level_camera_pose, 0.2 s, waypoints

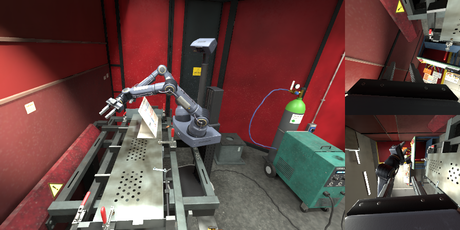R -319 404 1192, 2 1 -100, -7 100 1, 50. L -416 423 902, -51 43 -75, 86 28 -42, 40. Base. Camera 836, 2 41 91, 100 -5 0
R420601548502501400493600501050 L396606475449543425586528458040 B500500500

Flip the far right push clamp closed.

R420601548503501400493600501050 L396609482452552429587516453040
